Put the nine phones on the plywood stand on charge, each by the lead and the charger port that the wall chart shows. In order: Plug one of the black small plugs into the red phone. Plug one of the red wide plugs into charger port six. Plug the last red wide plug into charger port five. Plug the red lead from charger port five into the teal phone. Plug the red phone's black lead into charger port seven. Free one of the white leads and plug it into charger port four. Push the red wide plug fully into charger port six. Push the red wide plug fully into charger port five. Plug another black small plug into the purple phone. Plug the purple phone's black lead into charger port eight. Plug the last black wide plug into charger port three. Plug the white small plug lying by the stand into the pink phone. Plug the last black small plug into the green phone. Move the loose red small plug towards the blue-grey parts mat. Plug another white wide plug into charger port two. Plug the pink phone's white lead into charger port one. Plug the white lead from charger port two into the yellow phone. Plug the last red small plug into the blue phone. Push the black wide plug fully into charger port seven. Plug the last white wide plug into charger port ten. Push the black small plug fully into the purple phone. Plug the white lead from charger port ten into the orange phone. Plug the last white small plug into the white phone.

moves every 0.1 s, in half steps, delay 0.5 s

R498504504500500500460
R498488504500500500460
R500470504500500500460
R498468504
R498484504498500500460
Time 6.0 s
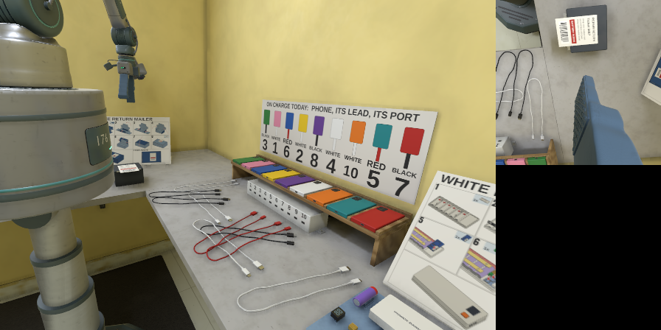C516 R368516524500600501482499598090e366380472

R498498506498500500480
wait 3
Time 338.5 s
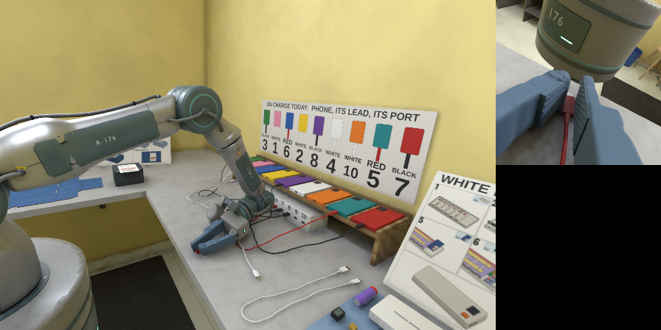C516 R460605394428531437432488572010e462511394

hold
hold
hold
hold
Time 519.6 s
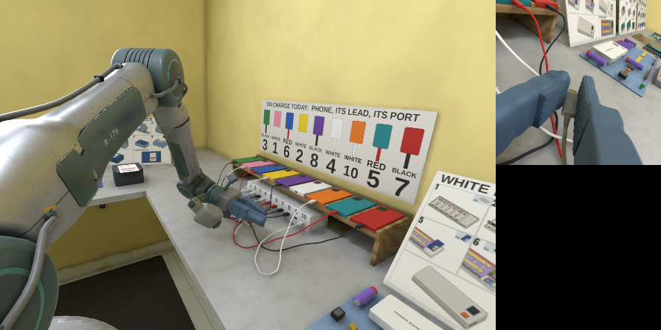C516 R508587399585523452452492412010e447496372

R472518447504538506500
R476526449504540504500
R478530453504538504500
R484536457502532504500
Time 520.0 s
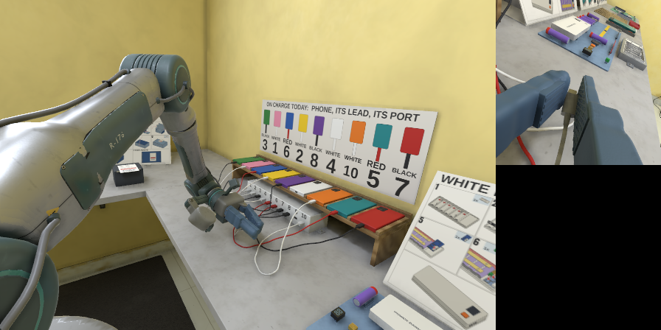C516 R503590388568526431431490428010e450498373

R488540463502524504500
R493538470502514502500
R497530478502506500510
R499518486502500500504
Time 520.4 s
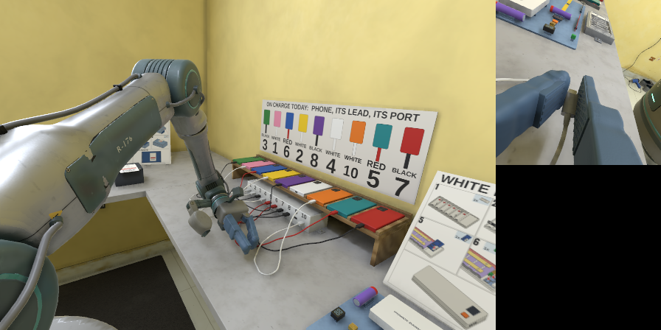C516 R498594377546530416415489449010e456500373

hold
hold
R500498500500500500500
R496496508500498500500
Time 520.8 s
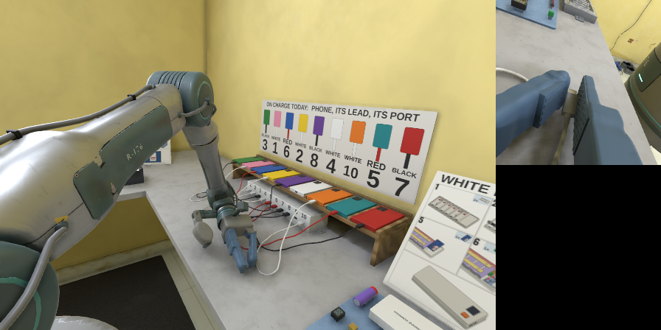C516 R496603371532532411408487462010e461505373

R491496514
R492496510500498500500
R496496502
hold
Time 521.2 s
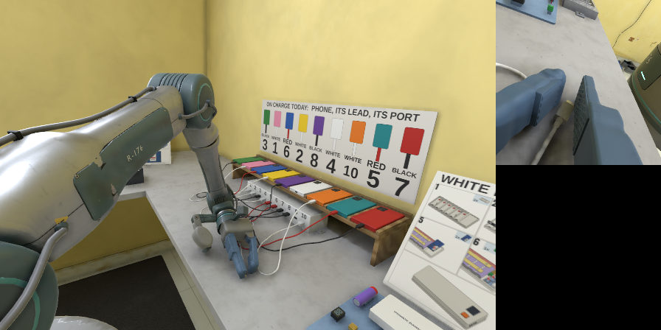C516 R496604370532532411408487462015e462506374

hold
hold
R496498500500510500503
R496498502500522500500
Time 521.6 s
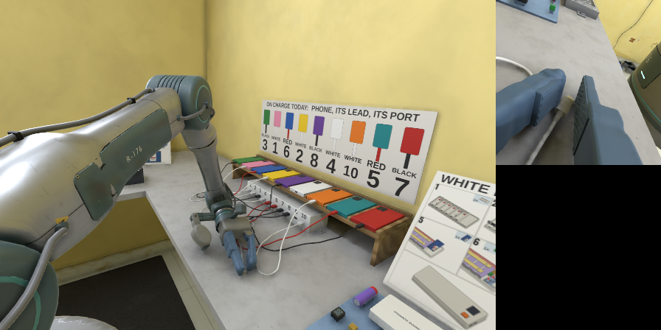C516 R495604372533532411409487461015e461507374

R496498504500528500500
R496498504500528500500
R494498504500528498500
R494498504500526498500
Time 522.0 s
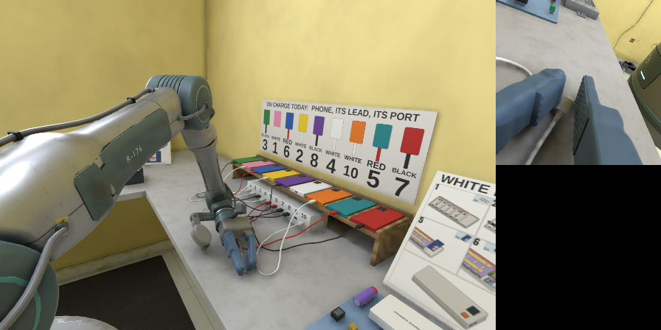C516 R495604372533532411409487461015e460507374

R496498502500516500500
hold
hold
R500502498500506500496
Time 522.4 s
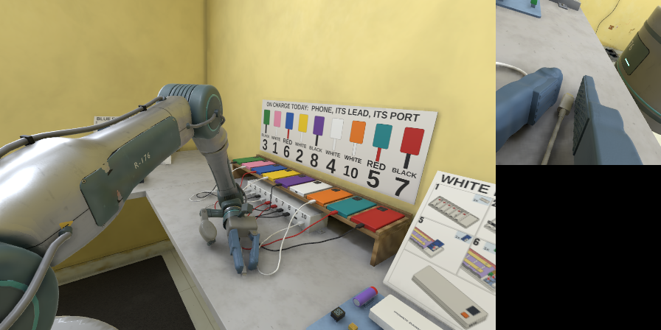C516 R494604373515532406403487480018e466511374

R502506498500510500492
R502506498
hold
R498498498
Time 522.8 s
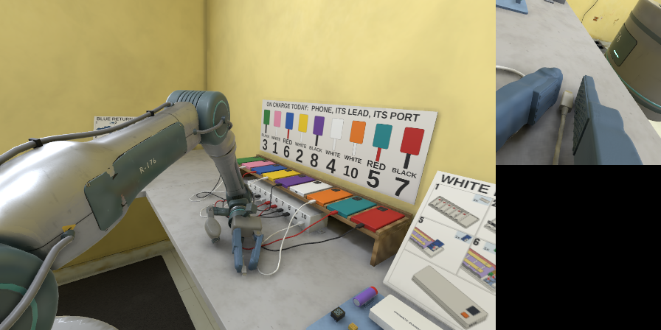C516 R494604374506532405401487489018e469514374

R498490498502500500500
R498478496
R500472496
R500480498
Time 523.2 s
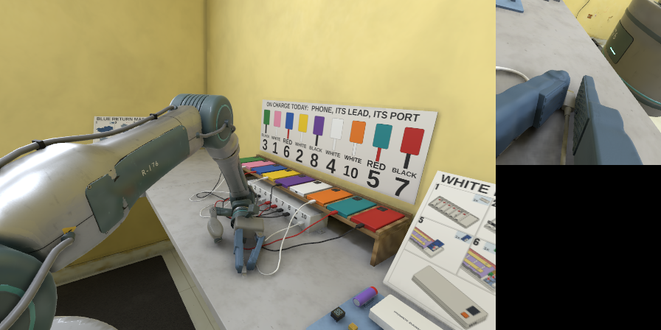C516 R494605374502531405401487494011e471516374

hold
R498496498
hold
R498492500500500500496
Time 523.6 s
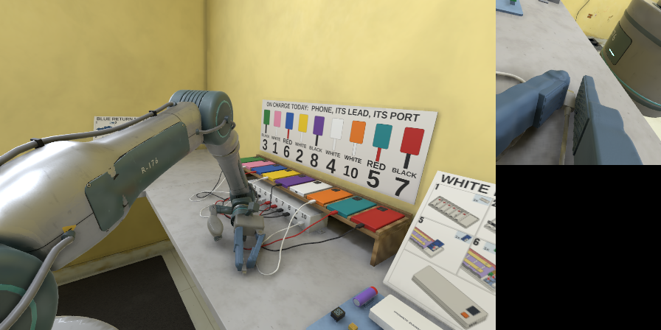C516 R494602374502532405401487494011e471514373

R502476510500492500504
R505458520498484500500
R511456528498474498500
R517464533498466498500
R521472535498462500500
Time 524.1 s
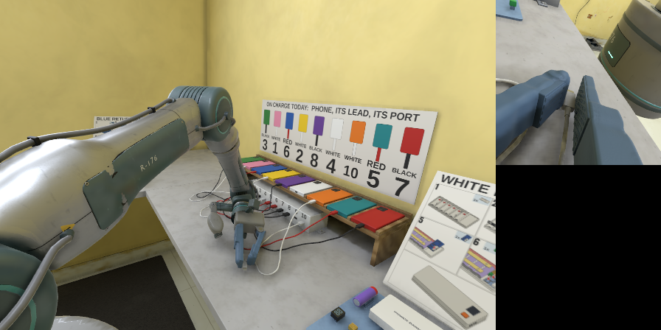C516 R494601374502532405401487494011e471512373

R520476537498462500500
R522480537498462498500
R524482539498462498500
R524484539498462498500
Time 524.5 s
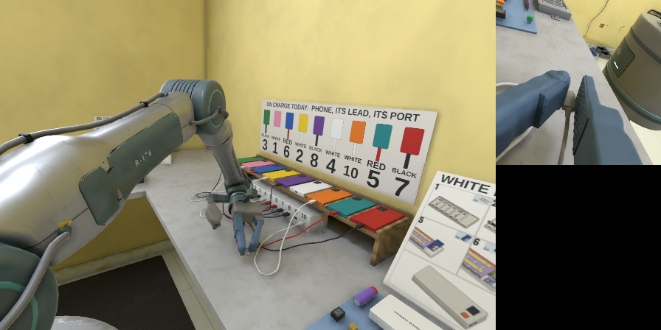C516 R496594379515531406403487481010e467509373

R524486539498462498500
R524486539498462498500
R524486541498462498500
R524486541498462498500
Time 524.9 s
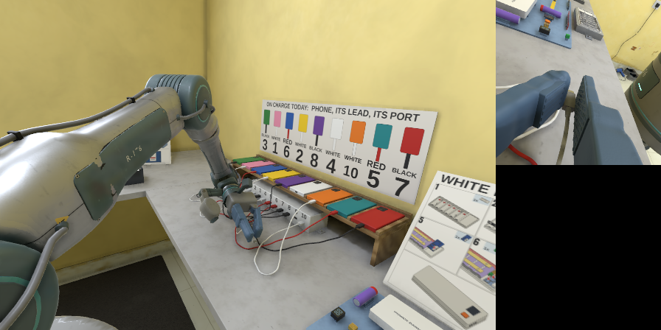C516 R501590387539530413411487456010e460507374

R522486541498462498500
R522484541500462498500
R522484543500462498500
R522486543500462498500
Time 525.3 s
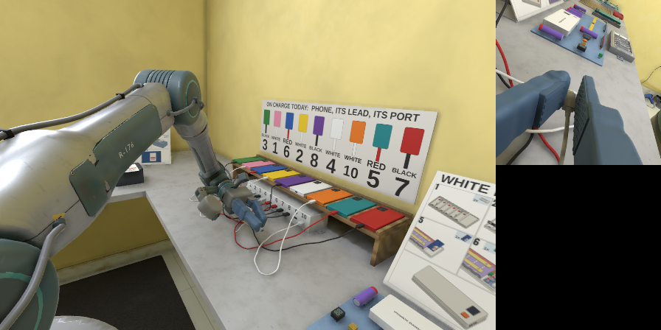C516 R506587396561528426426487434010e455505375

R522486543500462498500
R522486541500462498500
R522484541498462498500
R520484543500462498500
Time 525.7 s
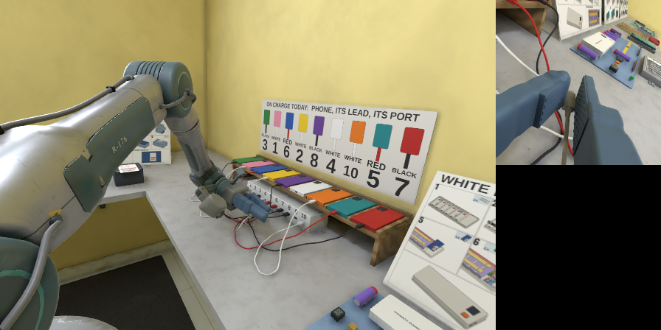C516 R511585405579526445446487417010e451501374

R520486545500462498500
R520486545500462498500
R520486543500462498500
R520486543500462498500
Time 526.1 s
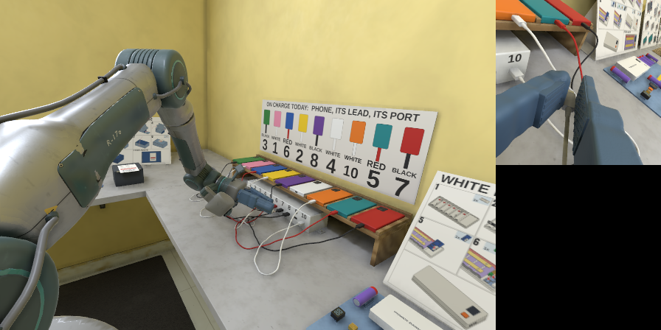C516 R516582414591525468470487405010e449496372

R520488541500462498500
R522490541502462498500
R524490541502462498500
R526494539500462496500
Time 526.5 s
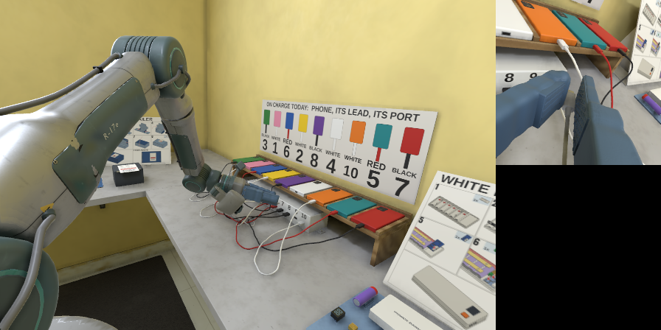C516 R520580424597523493496487401010e450492370

R526498537500462496500
R529502533502466498500
R531504529502470500500
R531506523500482500500
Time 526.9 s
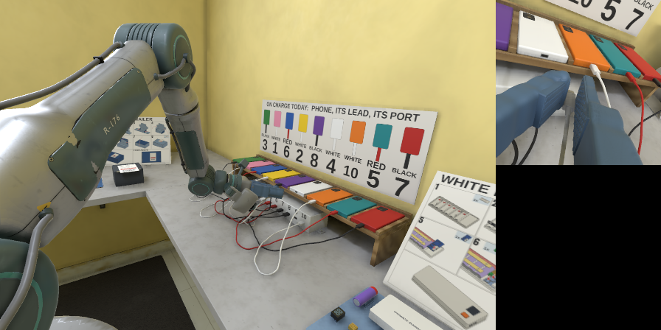C516 R525578433596521519522488403010e453487366

R529506517500492500500
R518502509
hold
hold
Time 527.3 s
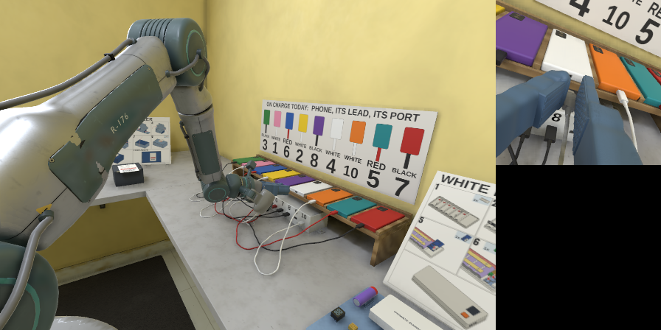C516 R531579441588520543545487412010e459486364

R498496498
hold
R504496498
R512496499502500500500
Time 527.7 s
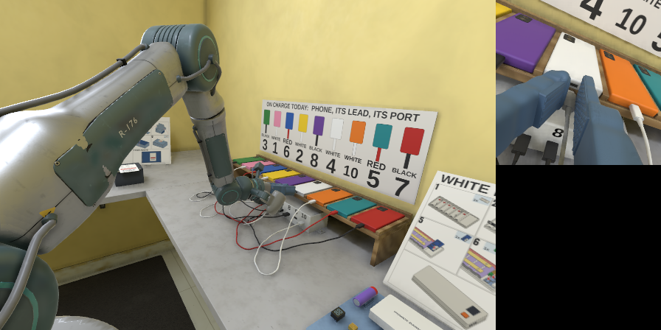C516 R536580445586520548551487415010e465488364

R514498501
R510498502
R504496502502500500500
R504494500
R504494500
R504496502500500500500
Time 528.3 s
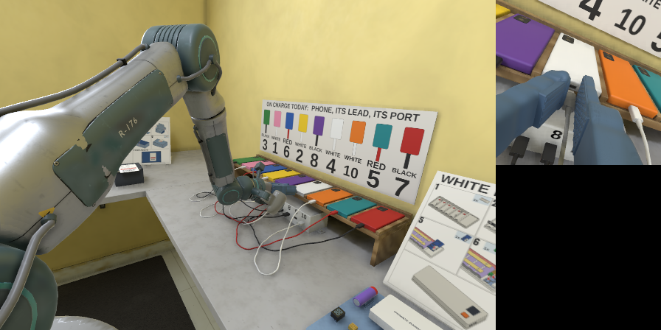C516 R537580445586520548550488415010e465488364

hold
R504494502
hold
hold
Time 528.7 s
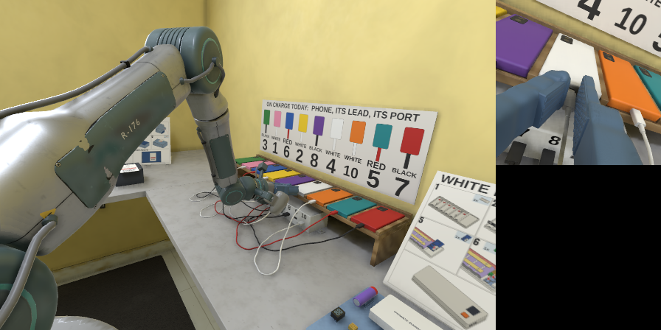C516 R539580445586520548550489414010e466489364

hold
R502496500496502504500
R502496500494502508500
R504496500494502506500
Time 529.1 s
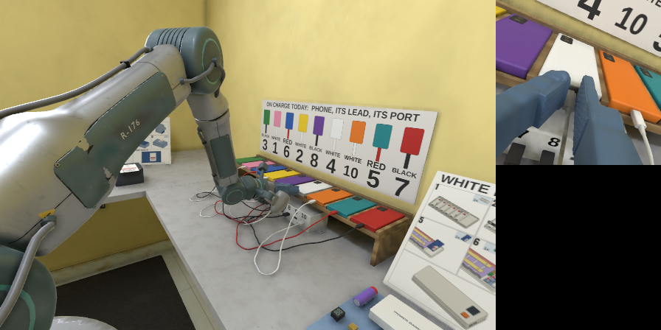C516 R539580446586520548550488414010e467489364

R504496502498500502500
R506496502
R508496504
R510496504
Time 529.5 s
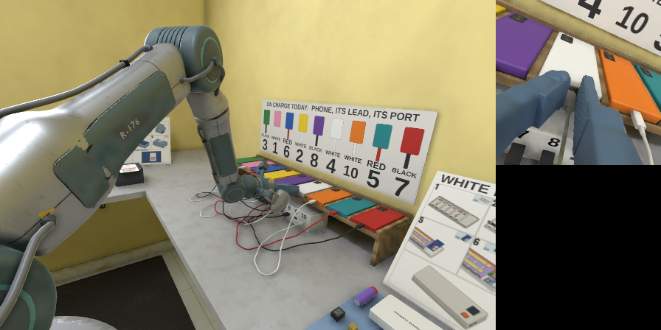C516 R539580446585523547550488414010e466489364

R510496504
R510496502
R510496502
hold
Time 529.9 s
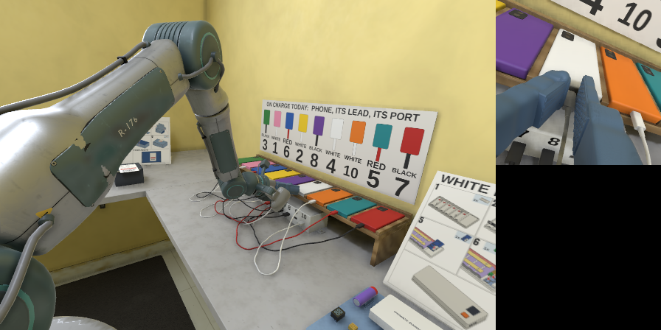C516 R539580446585526546550487415010e466487363

hold
hold
R506496500502500498510
R502496498502500498504
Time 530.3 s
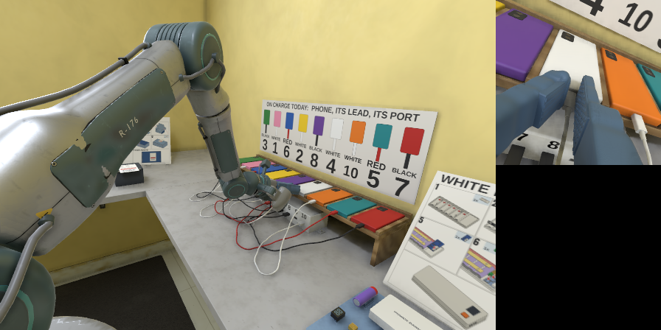C516 R540580447585526546550487415010e467488363

hold
R500496496
R494492494
R487486487500502500516
R477472481
R473460475
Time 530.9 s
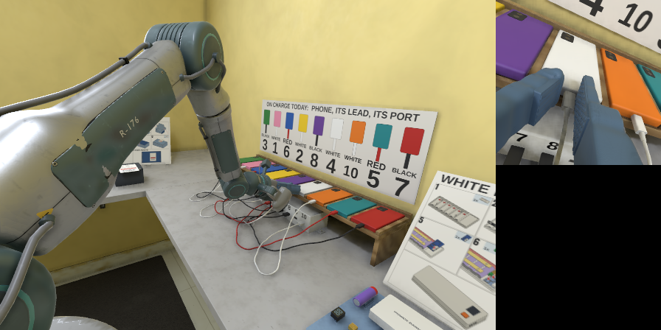C516 R540580447585525546551487415016e467488363

R481468481
R492484492
hold
hold
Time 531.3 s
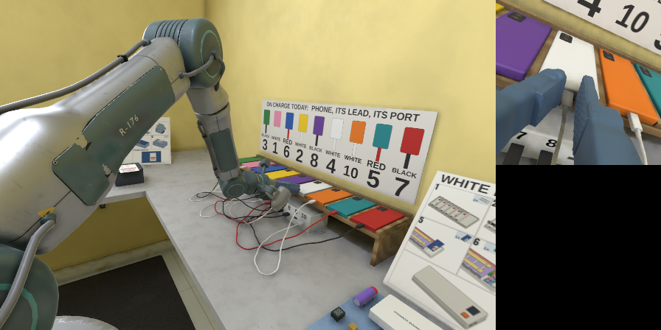C516 R539579445585526546550487414014e466486362

hold
hold
R486478489500500500520
R471460479
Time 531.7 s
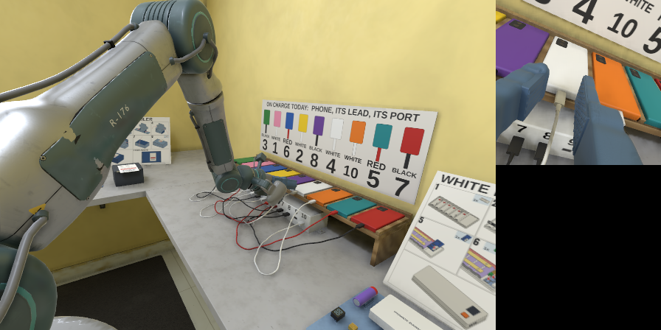C516 R536574443585525546550487414030e464481359

R449448468498500504500
R436456459494502510500
R428462455493502512500
R426470453493502512500
R430476455496502510500
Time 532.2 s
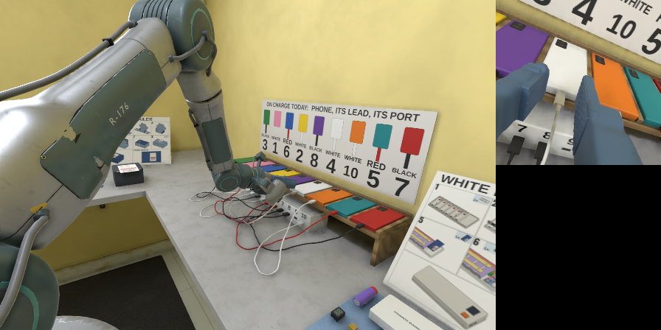C516 R535572442585525546550487414031e463480359

R438480459496502508500
R459488474
hold
hold
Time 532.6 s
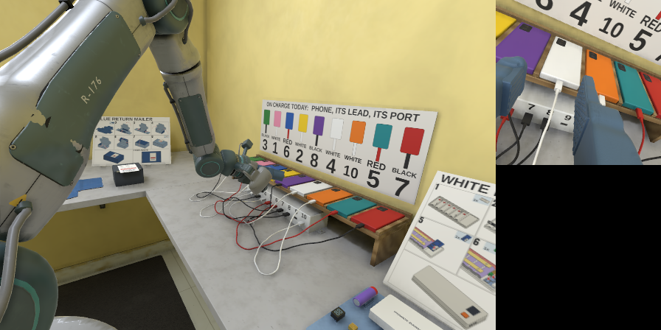C516 R521564433584532545550487415050e455468350

hold
hold
hold
hold
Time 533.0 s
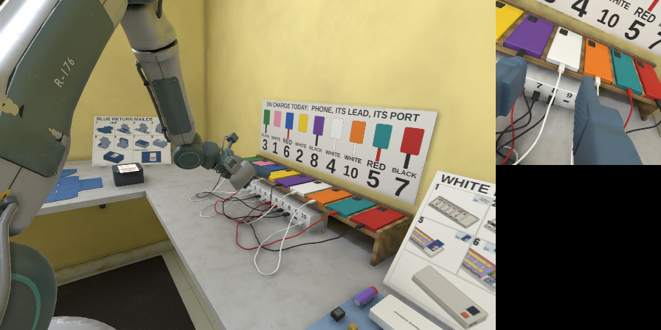C516 R511560426582537543550488414050e448461343

hold
hold
hold
hold
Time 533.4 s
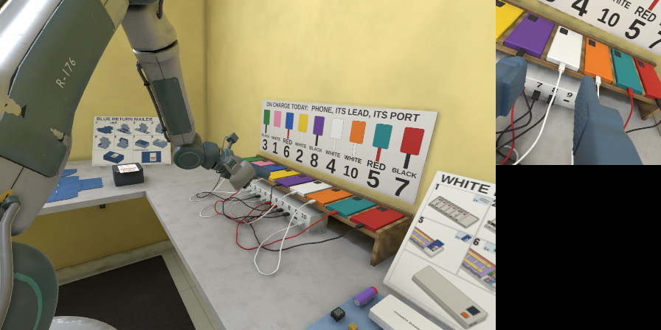C516 R511561427583537543550487414050e448461343

hold
hold
hold
hold
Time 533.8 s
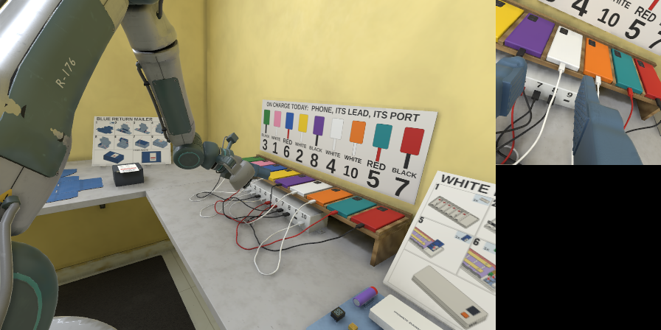C516 R511561427582537543550487414050e448461343

done
